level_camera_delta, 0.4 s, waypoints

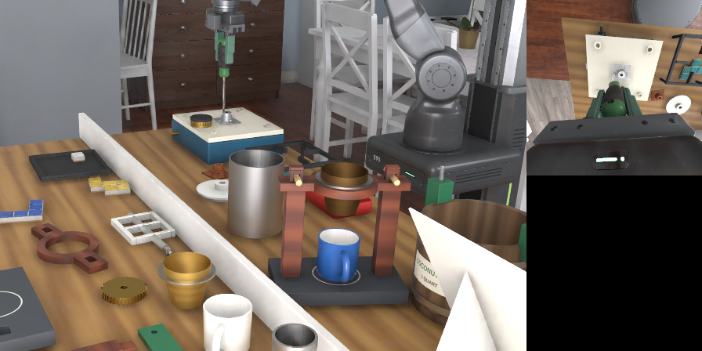R -87 385 1929, 0 100 0, 61 0 -79, 33. Base. Camera 1403, 1 34 94, 100 -4 0

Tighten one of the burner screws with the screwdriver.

R498501498500393500468 B500500500
